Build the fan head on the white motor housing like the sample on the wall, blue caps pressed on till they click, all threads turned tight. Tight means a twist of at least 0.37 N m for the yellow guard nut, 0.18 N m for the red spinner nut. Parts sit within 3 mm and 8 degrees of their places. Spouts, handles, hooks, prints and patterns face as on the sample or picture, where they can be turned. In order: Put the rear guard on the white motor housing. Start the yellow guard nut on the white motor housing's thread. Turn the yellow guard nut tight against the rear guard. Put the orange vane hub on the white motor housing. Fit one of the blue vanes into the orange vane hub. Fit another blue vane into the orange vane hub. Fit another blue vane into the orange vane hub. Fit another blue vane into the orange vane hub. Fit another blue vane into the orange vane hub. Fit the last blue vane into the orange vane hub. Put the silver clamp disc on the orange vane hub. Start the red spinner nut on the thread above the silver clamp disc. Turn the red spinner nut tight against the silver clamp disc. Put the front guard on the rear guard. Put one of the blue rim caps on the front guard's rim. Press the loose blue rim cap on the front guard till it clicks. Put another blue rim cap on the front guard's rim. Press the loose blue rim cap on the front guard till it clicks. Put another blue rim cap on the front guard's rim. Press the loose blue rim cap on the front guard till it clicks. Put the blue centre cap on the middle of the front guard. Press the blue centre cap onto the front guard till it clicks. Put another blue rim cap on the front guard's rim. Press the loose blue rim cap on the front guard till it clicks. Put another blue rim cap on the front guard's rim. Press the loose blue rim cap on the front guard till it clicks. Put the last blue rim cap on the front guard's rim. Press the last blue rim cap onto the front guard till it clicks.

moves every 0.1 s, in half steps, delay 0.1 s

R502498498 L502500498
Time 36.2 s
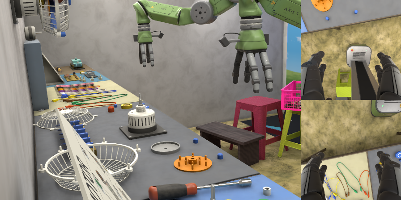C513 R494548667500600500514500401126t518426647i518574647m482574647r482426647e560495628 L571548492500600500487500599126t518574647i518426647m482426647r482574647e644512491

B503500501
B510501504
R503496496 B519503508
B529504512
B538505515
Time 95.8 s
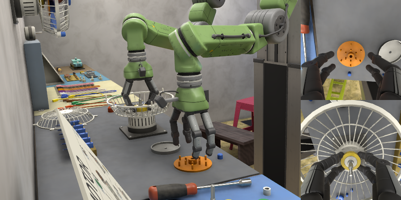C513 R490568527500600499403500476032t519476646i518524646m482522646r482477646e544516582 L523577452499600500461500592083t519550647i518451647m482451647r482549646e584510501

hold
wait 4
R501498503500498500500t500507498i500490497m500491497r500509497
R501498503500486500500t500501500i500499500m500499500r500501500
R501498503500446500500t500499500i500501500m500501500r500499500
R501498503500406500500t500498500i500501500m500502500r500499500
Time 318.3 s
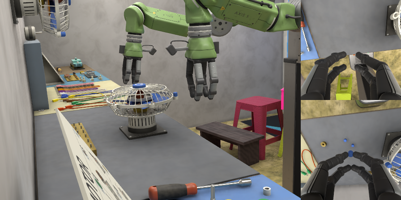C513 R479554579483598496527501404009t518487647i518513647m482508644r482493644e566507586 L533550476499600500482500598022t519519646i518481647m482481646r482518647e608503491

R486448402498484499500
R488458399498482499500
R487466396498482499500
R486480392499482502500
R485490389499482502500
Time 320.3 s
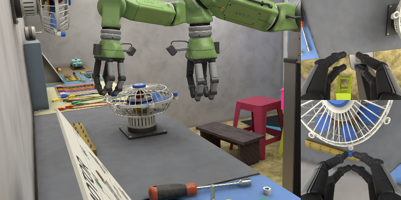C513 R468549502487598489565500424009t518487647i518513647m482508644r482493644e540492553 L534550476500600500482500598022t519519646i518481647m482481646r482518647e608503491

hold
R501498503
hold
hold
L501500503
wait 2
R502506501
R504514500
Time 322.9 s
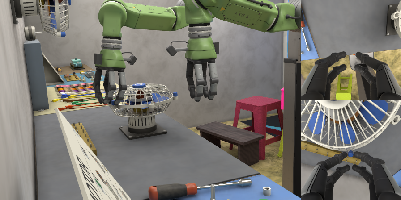C513 R468555502487598489565500424017t518483647i518516647m482511645r482489645e540494553 L534550476500600500482500598022t519519646i518481647m482481646r482518647e608503491

Rm500505501r500495501
R504496501
R504482500502500501500m500502501r500498501
R505472498504500500500
R508480490516500502500
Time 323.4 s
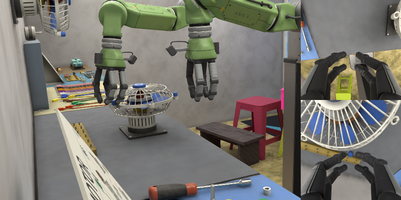C513 R468554502487599489565500424021t518482647i518519646m482517646r482482646e540494553 L534550476500600500482500598022t519519646i518481647m482481646r482518647e608503491

R515498484527502502500
R519508479533502502500 L502498501
R516508481532502502500
R511506487523502500500
R508502495514502501500
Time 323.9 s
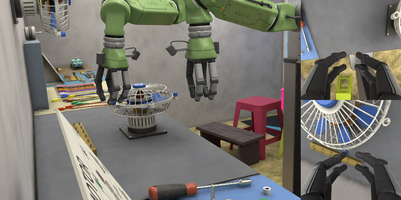C513 R471553498486598511564517426021t518482647i518519646m482518647r482482647e538486542 L534550476500600500482500598022t519519646i518481647m482481646r482518647e608503491

R506500500
hold
hold
hold
R501502503
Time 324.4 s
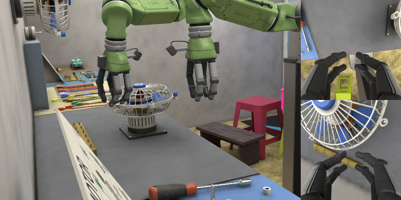C513 R472554497485597517564523426021t518482647i518519646m482518647r482482647e537484539 L534550476500600500482500598022t519519646i518481647m482481646r482518647e608503491

R501508503
R505514504
R508520507
R510530508
R512538509
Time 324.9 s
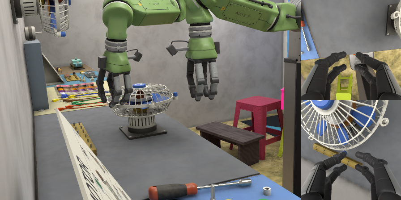C513 R472555497484597517564523426022t518481647i518519646m482518647r482482647e538485539 L534550476500600500482500598022t519519646i518481647m482481646r482518647e608503491

R511546511t500501500
R512552513
R512552513t501502501
R510548513
R506534511t501503502
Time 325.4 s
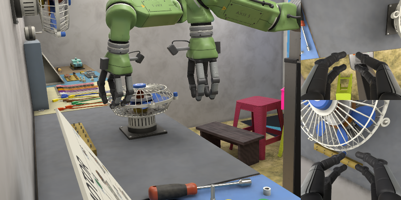C513 R472555497482597518563525427024t518479645i518519646m482518647r482482647e538485539 L534550476499600500482500598022t519519646i518481647m482481646r482518647e608503491

R502518507497500492500t502504502
R498504506t502504502
R497490503
R499480502t501503501
R501474503t500501501
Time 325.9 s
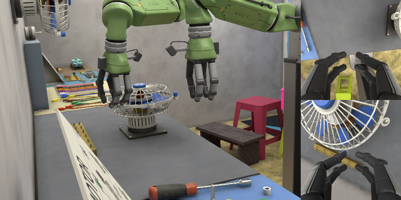C513 R471555497485597519564524427020t519483647i518519646m482518647r482482647e537484538 L533550476500600500482500598022t519519646i518481647m482481646r482518647e608503491

R505480504t499499500
Rt499498499
Rt499498499
hold
R501496503
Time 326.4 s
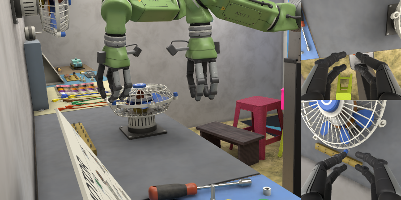C513 R472551497485597517564523427021t519482647i518519646m482518647r482482647e537483539 L534550476500600500482500598022t519519646i518481647m482481646r482518647e608503491

R501476503
R502456511e503482508 Le498502499
R505454543495506502500
R506466579493510502500
R504482605491512501500
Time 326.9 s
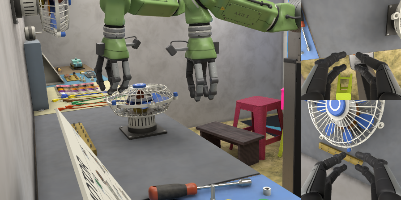C513 R471544500485598516563522425021t518482647i518519646m482518647r482482647e539482542 L534550476500600500482500598022t519519646i518481647m482481646r482518647e608503491

R502488612490514503500
R503494615489516502500
R503494615489514500500
R503498613491514501500
R503502613491514501500
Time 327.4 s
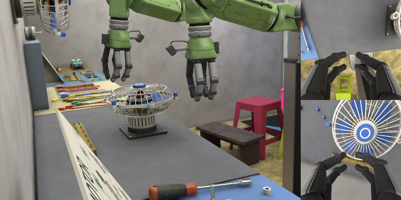C513 R472541527484598508553515417021t518482647i518519646m482518647r482482647e547492562 L534550476500600500482500598022t519519646i518481647m482481646r482518647e608503491

R504506611489516500500
R504510611489516500500
R505520609491514501500
R504532605491512501500
R503546598491512501500
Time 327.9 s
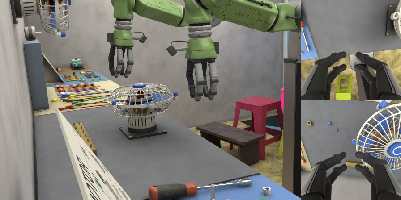C513 R472543555484599500542507410021t518482647i518519646m482518647r482482647e555498576 L534550476500600500482500598022t519519646i518481647m482481646r482518647e608503491

R504560589492512499500
R503576570494510500500
R503590553496508500500
R503596531
R503592520
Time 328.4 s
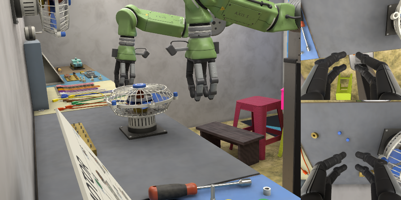C513 R473560575484599494534500406021t518482647i518519646m482518647r482482647e559506584 L534550476500600500482500598022t519519646i518481647m482481646r482518647e608503491

R503572510499502502500
R502546505
R502522501
hold
hold
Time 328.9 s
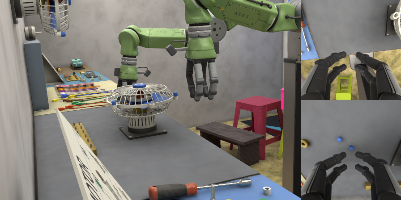C513 R473577578484598494532499405021t518482647i518519646m482518647r482482647e560512585 L533550476500600500482500598022t519519646i518481647m482481646r482518647e608503491

hold
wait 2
R503498499
R503498497
hold
hold
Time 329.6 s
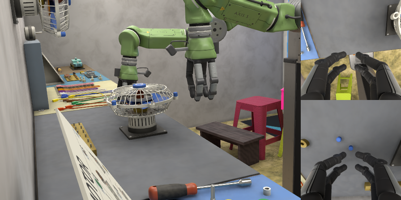C513 R473577578483598494532500405021t518482647i518519646m482518647r482482647e560512585 L534550476500600500482500598022t519519646i518481647m482481646r482518647e608503491

R502498501
R502502501
R502518501
R504536501
R502540501
R502534501
R503518499
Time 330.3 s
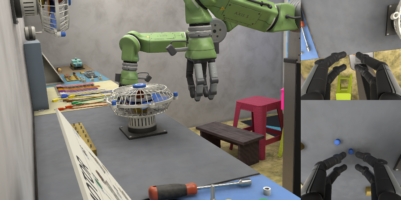C513 R473583578484598494532500405021t518482647i518519646m482518647r482482647e560513585 L534550476500600500482500598022t519519646i518481647m482481646r482518647e608503491

hold
hold
hold
Rt500506500i500496500m500495500r500505500
hold
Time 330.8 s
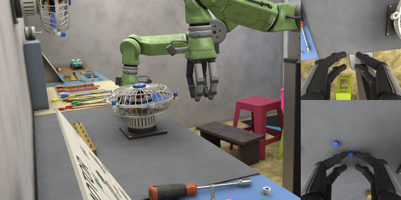C513 R473585578483598494532500405021t518482647i518519646m482518647r482482647e560514585 L534550476500600500482500598022t519519646i518481647m482481646r482518647e608503491

Rt500506500i500496500m500495500r500505500
Rt500504500i500495500m500495500r500505500
hold
Rt500503499i500498499m500498499r500502499
Rt500506497i500494497m500495497r500506497
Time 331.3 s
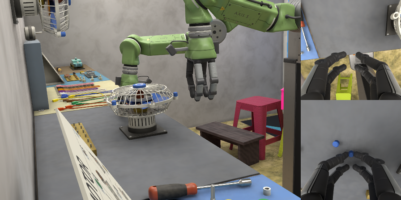C513 R473585578483598494532500405011t518488647i518515647m482511647r482489647e560514585 L534550476500600500482500598022t519519646i518481647m482481646r482518647e608503491

hold
Ri500492497m500495498r500505498
hold
hold
R502478501
R502454501
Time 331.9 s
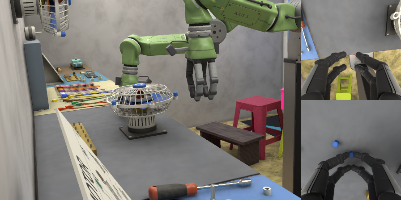C513 R473585578483598494532500405010t518489646i518515646m482507644r482493644e560514585 L534550476500600500482500598022t519519646i518481647m482481646r482518647e608503491

R501426498
R502408494
R498394489501504498500
R495392481501508498500
R484402457500518500500
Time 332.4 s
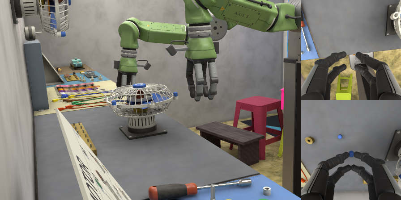C513 R473567577483598494531500405010t518489646i518514646m482507644r482493644e560510585 L534550476500600500482500598022t519519646i518481647m482481646r482518647e608503491

R477418433500528500500
R472434416501534498500
R470446411501536498500
R469462409500538500500
R471472409499540502500
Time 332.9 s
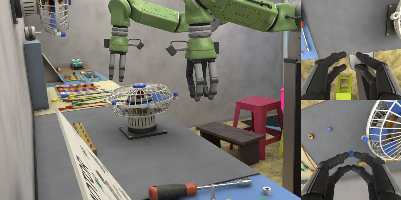C513 R467547561483599499508500400010t518489646i518514646m482507644r482493644e551502578 L533550476500600500482500598022t519519646i518481647m482481646r482518647e608503491

R472484412499538502500
R473492414500536500500
R476502422500534500500
R480510436499528502500
R489522461497516501500
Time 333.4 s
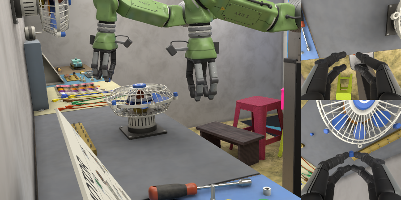C513 R459544539484599506475501403010t518489646i518514646m482507644r482493644e539496565 L534550476500600500482500598022t519519646i518481647m482481646r482518647e608503491

R497530486497506501500
R502522501
R503508503
hold
hold
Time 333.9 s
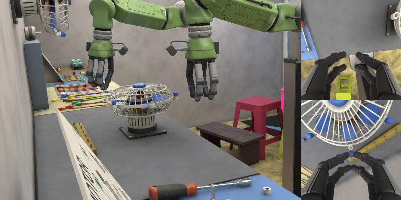C513 R457549533484599506468500405010t518489646i518514646m482507644r482493644e537496562 L534550476500600500482500598022t519519646i518481647m482481646r482518647e608503491

hold
hold
R504506501
R504514501
R504520501
